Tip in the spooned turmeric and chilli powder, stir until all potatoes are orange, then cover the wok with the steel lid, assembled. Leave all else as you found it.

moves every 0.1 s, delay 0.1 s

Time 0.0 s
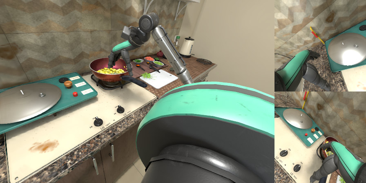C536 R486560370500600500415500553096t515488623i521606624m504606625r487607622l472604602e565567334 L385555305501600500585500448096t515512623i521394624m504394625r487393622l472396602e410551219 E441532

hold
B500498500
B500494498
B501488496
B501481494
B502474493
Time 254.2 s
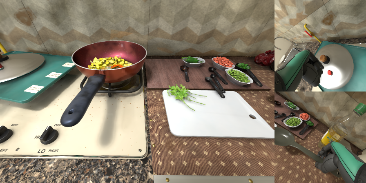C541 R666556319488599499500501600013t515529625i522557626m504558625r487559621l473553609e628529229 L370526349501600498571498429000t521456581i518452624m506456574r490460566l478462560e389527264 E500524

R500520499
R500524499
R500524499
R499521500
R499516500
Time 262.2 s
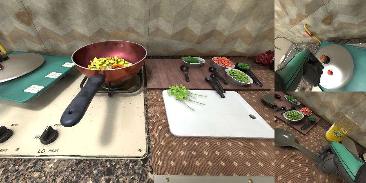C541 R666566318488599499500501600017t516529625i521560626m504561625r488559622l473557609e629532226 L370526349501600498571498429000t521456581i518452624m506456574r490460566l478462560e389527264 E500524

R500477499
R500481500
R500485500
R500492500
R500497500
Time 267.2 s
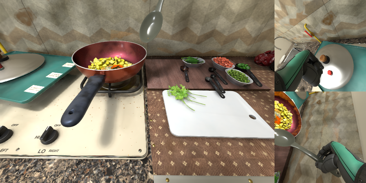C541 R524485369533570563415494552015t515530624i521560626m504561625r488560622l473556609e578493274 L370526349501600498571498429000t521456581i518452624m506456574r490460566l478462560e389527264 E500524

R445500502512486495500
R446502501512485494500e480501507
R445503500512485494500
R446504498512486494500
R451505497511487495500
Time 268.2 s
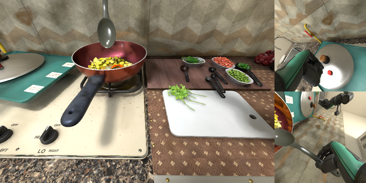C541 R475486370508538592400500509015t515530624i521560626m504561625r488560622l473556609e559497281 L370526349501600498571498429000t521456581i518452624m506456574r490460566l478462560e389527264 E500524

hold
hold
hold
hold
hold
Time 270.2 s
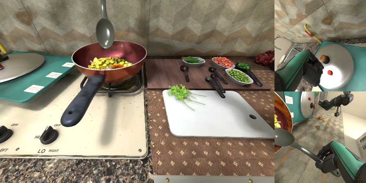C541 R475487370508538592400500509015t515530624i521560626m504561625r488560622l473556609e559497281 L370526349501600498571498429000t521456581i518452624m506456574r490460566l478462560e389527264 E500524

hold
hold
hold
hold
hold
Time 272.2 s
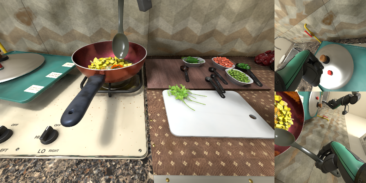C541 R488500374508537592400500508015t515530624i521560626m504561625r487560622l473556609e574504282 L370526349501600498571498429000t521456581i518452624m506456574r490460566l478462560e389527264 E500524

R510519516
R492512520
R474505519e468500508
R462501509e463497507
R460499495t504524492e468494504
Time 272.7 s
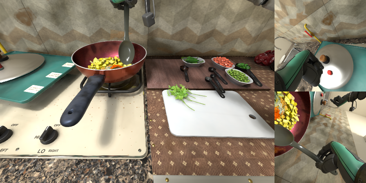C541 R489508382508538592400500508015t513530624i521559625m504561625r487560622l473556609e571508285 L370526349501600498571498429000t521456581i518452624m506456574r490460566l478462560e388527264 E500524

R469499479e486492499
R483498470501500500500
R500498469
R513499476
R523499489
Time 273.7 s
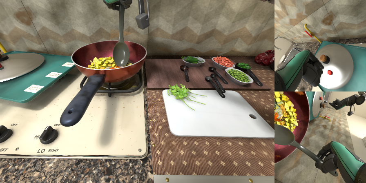C541 R487508377508538592400500508015t515530625i521559626m504560625r487559622l473556609e573507284 L370526349501600498571498429000t521456581i518452624m506456574r490460566l478462560e388527264 E500524

R468499521e455502507
R462499509e457501503
R461500494e467499500
R464499482e480495497
R474500470e499490495
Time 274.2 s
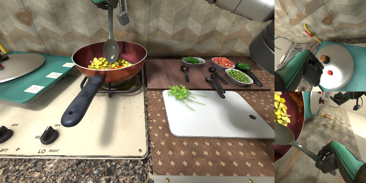C541 R472508386508538592400500509015t515530625i521559626m504560625r487558621l473556609e553507286 L370526349501600498571498429000t521456581i518452624m506456574r490460566l478462560e389527263 E500524

R486499463
R504499462t504524491r501500500
R517499466
R528499480
R532500495
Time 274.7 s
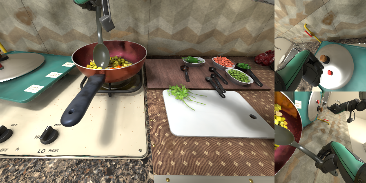C541 R468508369508537593400500508015t515530624i521560626m504560625r488558621l473556609e561502284 L370526349501600498571498429000t521456581i518452624m506456574r490460566l478462560e389527264 E500524

R526499511
R515500521
R498499526e484503504
R484500524e470500505
R471499513t502523492i499483494r500498499
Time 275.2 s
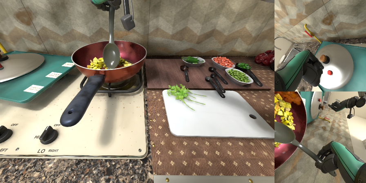C541 R477508374508538592400500508015t516531624i521560626m504560625r488558621l473556609e566504284 L370526349501600498571498429000t521456581i518452624m506456574r490460566l478462560e388527264 E500524

R464499500
R466499483
R474499470
R489499462t503522493i500484494r499500500
R502500460t502516495i500487495m500496498e521488494
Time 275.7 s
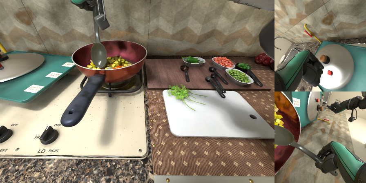C541 R462508372508537592400500508014t515531624i520560626m504560625r488557621l473556609e554503284 L370526349501600498571498429000t521456581i518452624m506456574r490460566l478462560e389527263 E500524

R517499465500500500500t500506498i500496499m500498500l500498500e531489493
R528500472t500506498e537492492
R529500485t499496503i500500502m500499502r500497501l500498500
R517500495t499496503i500499501m500498501
Rt500499502i500498500m500497501r500496500
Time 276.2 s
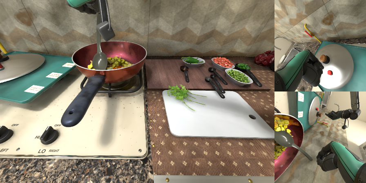C541 R470508356507537593400500508000t515542622i521553625m504555624r487557621l473554610e568499281 L370526349501600498571498429000t521456581i518452624m506456574r490460566l478462560e389527264 E500524

Rt500503501i500498500m500496500r500496500
Rt500504500
Rt501509497i500495498m500498499
Rt502517493i499489496m500496498
Rt502513495i499492497m500497499
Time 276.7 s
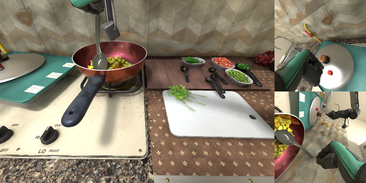C541 R471508356508537592400500508000t515542624i521551625m504551625r487551622l473553610e569499281 L370526349501600498571498429000t521456581i518452624m506456574r490460566l478462560e389527264 E500524

Rt501502499i499496499m500499500
hold
Rt501502499i500497499
hold
hold
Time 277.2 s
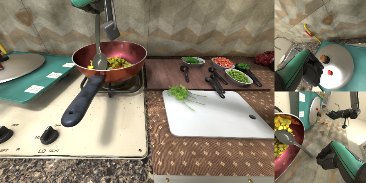C541 R471508356508537592400500508000t514541624i521551626m504550625r487551622l473553610e569499281 L370526349501600498571498429000t521456581i518452624m506456574r490460566l478462560e389527264 E500524

hold
hold
hold
hold
hold
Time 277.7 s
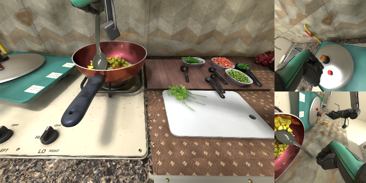C541 R471508356508537592400500508000t514542624i521551626m504550625r487551622l473553610e569499281 L370526349501600498571498429000t521456581i518452624m506456574r490460566l478462560e389527264 E500524

hold
hold
hold
hold
hold
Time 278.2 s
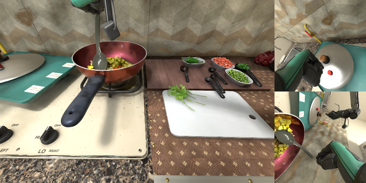C541 R471508356508537592400500508000t514542624i521551626m504550625r487551622l473553610e569499281 L370526349501600498571498429000t521456581i518452624m506456574r490460566l478462560e389527264 E500524

hold
hold
hold
hold
hold
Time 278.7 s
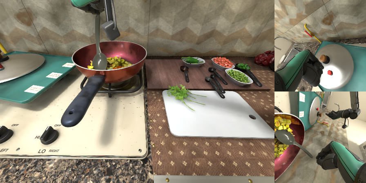C541 R471508356508537592400500508000t514542624i521551626m504550625r487551622l473553610e569499281 L370526349501600498571498429000t521456581i518452624m506456574r490460566l478462560e389527264 E500524

hold
hold
hold
hold
hold
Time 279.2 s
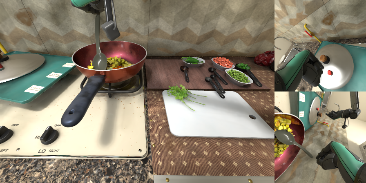C541 R471508356508537592400500508000t514542624i521551626m504550625r487551622l473553610e569499281 L370526349501600498571498429000t521456581i518452624m506456574r490460566l478462560e389527264 E500524

hold
hold
hold
hold
hold
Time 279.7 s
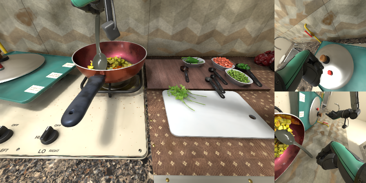C541 R471508356508537592400500508000t514542624i521551626m504550625r487551622l473553610e569499281 L370526349501600498571498429000t521456581i518452624m506456574r490460566l478462560e389527264 E500524

hold
hold
hold
hold
hold
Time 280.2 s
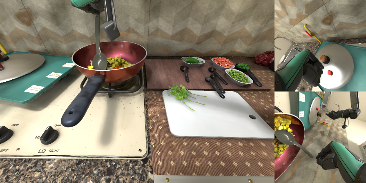C541 R471508356508537592400500508000t514542624i521551626m504550625r487551622l473553610e569499281 L370526349501600498571498429000t521456581i518452624m506456574r490460566l478462560e389527264 E500524

hold
hold
hold
hold
hold
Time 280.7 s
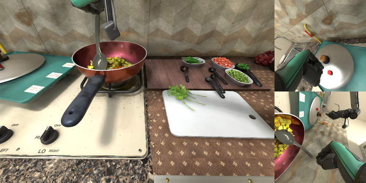C541 R471508356508537592400500508000t514542624i521551626m504550625r487551622l473553610e569499281 L370526349501600498571498429000t521456581i518452624m506456574r490460566l478462560e389527264 E500524

hold
hold
hold
hold
hold
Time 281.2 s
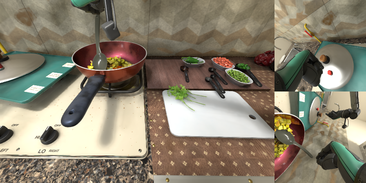C541 R471508356508537592400500508000t514542624i521551626m504550625r487551622l473553610e569499281 L370526349501600498571498429000t521456581i518452624m506456574r490460566l478462560e389527264 E500524

hold
hold
hold
hold
hold
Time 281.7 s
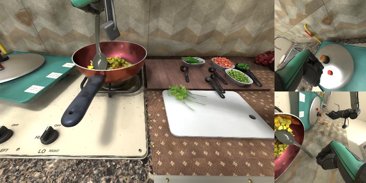C541 R471508356508537592400500508000t514542624i521551626m504550625r487551622l473553610e569499281 L370526349501600498571498429000t521456581i518452624m506456574r490460566l478462560e389527264 E500524

hold
hold
hold
hold
hold
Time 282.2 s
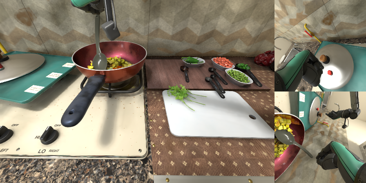C541 R471508356508537592400500508000t514542624i521551626m504550625r487551622l473553610e569499281 L370526349501600498571498429000t521456581i518452624m506456574r490460566l478462560e389527264 E500524

hold
hold
hold
hold
hold
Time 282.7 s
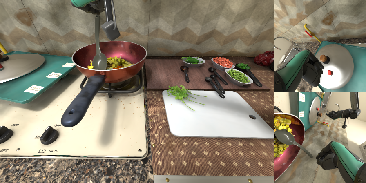C541 R471508356508537592400500508000t514542624i521551626m504550625r487551622l473553610e569499281 L370526349501600498571498429000t521456581i518452624m506456574r490460566l478462560e389527264 E500524

hold
hold
hold
hold
hold
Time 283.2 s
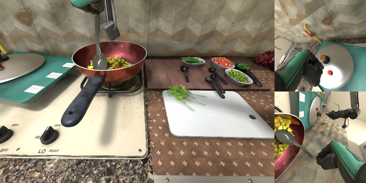C541 R471508356508537592400500508000t514542624i521551626m504550625r487551622l473553610e569499281 L370526349501600498571498429000t521456581i518452624m506456574r490460566l478462560e389527264 E500524

hold
hold
hold
hold
Rt503504499i500502501m500501500
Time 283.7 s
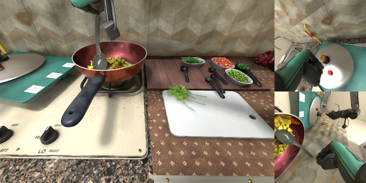C541 R471508356508537592400500508000t514542624i521551626m504550625r487551622l473553610e569499281 L370526349501600498571498429000t521456581i518452624m506456574r490460566l478462560e389527264 E500524

Rt524513495i502527504m499517506r499506502l499501500
Rt542526484i505561495m498552507r497531506l495510502
Rt542538470i505576477m499576494r495563497l486535498
Rt522543461i503561468m501577473r496573481l486553487
Rt502537464i501535473m502548472r499557473l493553476
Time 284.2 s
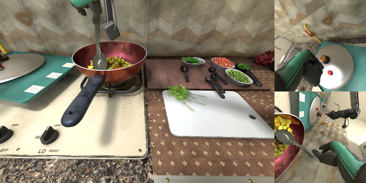C541 R471508356508537592400500508025t557566609i526610623m502603632r484586627l466568611e569499281 L370526349501600498571498429000t521456581i518452624m506456574r490460566l478462560e389527264 E500524

Rt491523479i500514487r501529479
Rt493509492i500503497m501505495r501509491l501512490
Rt497501500i499483511m500491507r500499500l501502497
Rt503497503i497458514m500467515r501480512l502492506
Rt504495505i497449505m500448510r503459512l506473511
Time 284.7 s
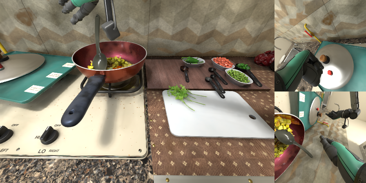C541 R471508356508537592400500508024t557603574i526637604m504648607r483641601l459620589e569499281 L370526349501600498571498429000t521456581i518452624m506456574r490460566l478462560e389527264 E500524

Rt505495504i498463495m501451499r504448502l507461505
Rt503496503i499482494r503461493l506463495
Rt503497501i500494497r501480493l503478493
Ri500496498m500495497
Ri500498498m500497497l501496499
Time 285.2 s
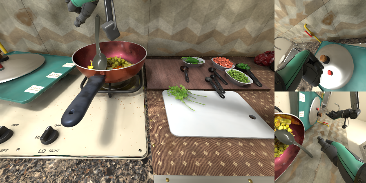C541 R471508356508537592400500508000t563597580i523583607m505587614r487580606l467572592e569499281 L370526349501600498571498429000t521456581i518452624m506456574r490460566l478462560e389527264 E500524

hold
Rl500499499
hold
hold
hold
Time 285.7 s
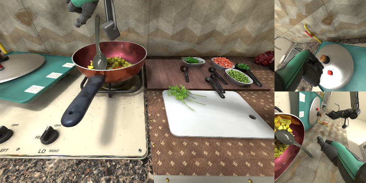C541 R471508356508537592400500508000t564596579i523581605m505584611r487579606l468568591e569499281 L370526349501600498571498429000t521456581i518452624m506456574r490460566l478462560e389527264 E500524

hold
hold
hold
hold
hold
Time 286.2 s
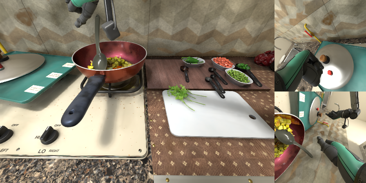C541 R471508356508537592400500508000t564596579i523581605m505584611r487579606l468568591e569499281 L370526349501600498571498429000t521456581i518452624m506456574r490460566l478462560e389527264 E500524

hold
hold
hold
hold
hold
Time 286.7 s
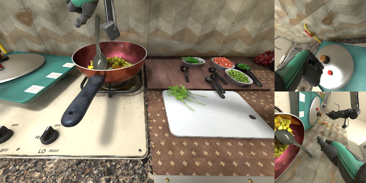C541 R471508356508537592400500508000t564596579i523581605m505584611r487579606l468568591e569499281 L370526349501600498571498429000t521456581i518452624m506456574r490460566l478462560e389527264 E500524

hold
hold
hold
Rt506493505i500502505m500501501
Rt512467522i499511515m499505505r500502503l501502502
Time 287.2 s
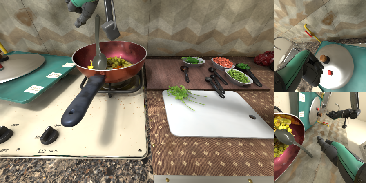C541 R471508356508537592400500508000t564596579i523581605m505584611r487579606l468568591e569499281 L370526349501600498571498429000t521456581i518452624m506456574r490460566l478462560e389527264 E500524

Rt498436538i499518518m499509509r500511511l502509510
Rt463415538i499524510m499515511r501519514l502526513
Rt442426521i499512504m500513508r501523510l503531508
Rt456460506i499500501r501513504l502523500
Rt482482498i499498501m500505502
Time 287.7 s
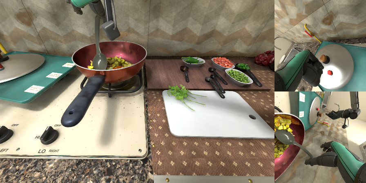C541 R471508356508537592400500508081t539508626i522608623m504601624r487599621l470595604e569499281 L370526349501600498571498429000t521456581i518452624m506456574r490460566l478462560e389527264 E500524

Rt492492498r500503500l501502500
Rm500502500l501500500
hold
hold
R501500499t499499500
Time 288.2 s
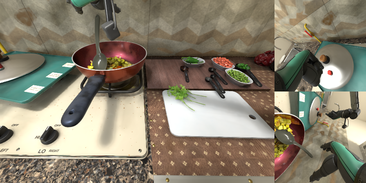C541 R471508356508537592400500508096t516489623i521606624m504606625r488607621l472603603e569499281 L370526349501600498571498429000t521456581i518452624m506456574r490460566l478462560e389527264 E500524

R504500500 B500502501
R507499500 B500503503
R509499500500501500500 B501505504
R511500499 B501506506
R515500500500502500500 B501508506
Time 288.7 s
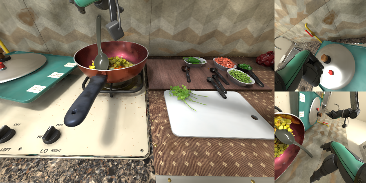C541 R474508359508537592400500509096t515488623i521606624m504606625r488607621l472602603e572500283 L371527352501600498571498429000t521456581i518452624m506456574r490460566l478462560e389528266 E500524

R518500501 B501509508
R520499499500502500500 B501510509
R522499500500502500500 B501511510
R524499500500503500500 B501513510
R526500499e519500492 B502514511
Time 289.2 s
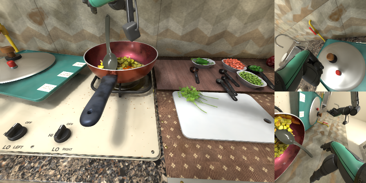C541 R483507362510537592401500511096t515488623i521606624m504606625r488607621l472602603e579499285 L369525354501600498571498430000t521456581i518452624m506456574r490460566l478462560e389526268 E500524

R527500499500502500500e521500490 B502515512
R529499499500503500500 B502515513
R532500499500503500500 B502516514
R532498498500503500500 B502517514
R533499497500503499500 B502517515
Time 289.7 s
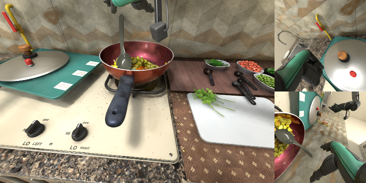C540 R497508356515537592401499516096t515488623i521606624m504606625r488607621l472602603e589502274 L368527349501600498571498429000t521456581i518452624m506456574r490460566l478462560e387528264 E500524

R532500497500504499500 B502517515
R533500497499504500500e521503485 B502517515
R534500497499503500500e521504484 B502518514
R533499496500503500500e521505483 B502518514
R532500496500503500500 B502517515
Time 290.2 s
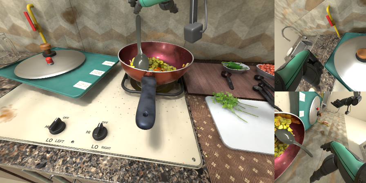C540 R514509357519537591402500520096t515488623i521606624m504606625r488607621l472602603e601506270 L368527349501600498572498430000t521456581i518452624m506456574r490460566l478462560e388528264 E500524

R532499496500503500500 B501516514
R531499496500503500500 B501516514
R530499495500503500500 B502516513
R527499495500503500500 B502515513
R525500496 B502513511
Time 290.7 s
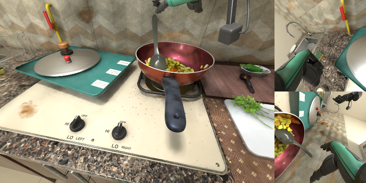C540 R529508353524537590404500526096t515488623i521606624m504606625r488607621l472602603e609509260 L367527349501600498571498430000t521456581i518452624m506456574r490460566l478462560e386528264 E500524

R524500496499502500500 B501512510
R523499495500502500500e510502485 B501511510
R520500496500502500500e509503487 B501511509
R516499496500502500500 B501509508
R514501498 B501508506
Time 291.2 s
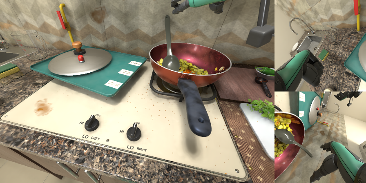C540 R545507353528537589405500530096t515488623i521606624m504606625r488607621l472602603e617511255 L370525352501600498571498429000t521456581i518452624m506456574r490460566l478462560e389527267 E500524

R512500498500501500500 B501506505
R510499498500501500500 B501505504
R506499498 B500503503
R504499499500501500500
hold
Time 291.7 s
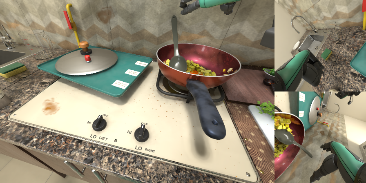C540 R550508353529537588405500531096t515488623i521606624m504606625r488607621l472602603e620514253 L370526352501600498571498430000t521456581i518452624m506456574r490460566l478462560e389527266 E500524

hold
R500500500
hold
hold
hold
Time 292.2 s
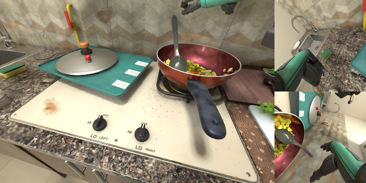C540 R550508353529537588405500532096t515488623i521606624m504606625r488607621l472602603e620514253 L370526352501600498571498430000t521456581i518452624m506456574r490460566l478462560e389527267 E500524

hold
hold
hold
R499501503497499500500t500503501i500499500m500498500r500498500l500498501
R499502506494498501500t500509501i500493501m500492500r500492500l500494503
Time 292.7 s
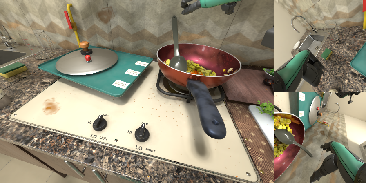C540 R550508353529538588405500532096t515488623i521605624m504606625r488607621l472602603e620514253 L370526352501600498571498430000t521456581i518452624m506456574r490460566l478462560e389527267 E500524

R498504510491497502500t500513501i500488501m500488500r500487500l500490505
R497505513489496503500t500512500i500486500m500488500r500488500l500489504
R496505514487496503500t500512500i500488500m500488500r500487500l500489502
R496505515487496502500t500513500i500488500m500488500r500487500l500489501
R496505515487496502500t500513500i500488500m500488500r500488500l500496500
